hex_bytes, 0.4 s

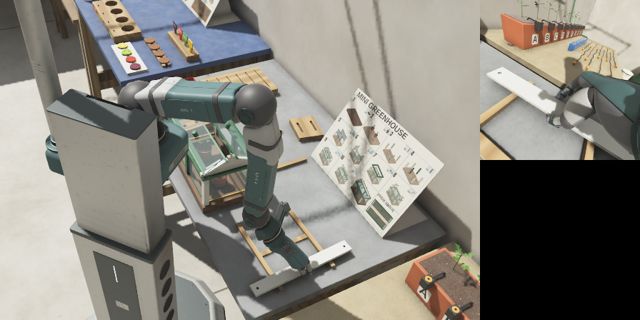R 238 1205 850, 34 91 22, 58 -2 -81, 20, tips 15 21 124, 16 69 125, 6 44 66. Base. Camera 1233, 3 68 73, 100 -5 0

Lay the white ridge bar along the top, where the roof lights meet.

8C380A644800800800F0080080080080080080080180D7DA800800800
